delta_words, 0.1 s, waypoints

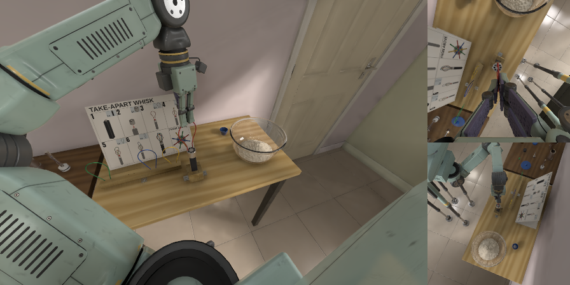R -84 239 357, 2 100 -2, 68 -3 -73, 2. Base. Camera 543, 0 69 73, 100 0 0

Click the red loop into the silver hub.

R right 2 down 6 away 3 close 2 B500500500
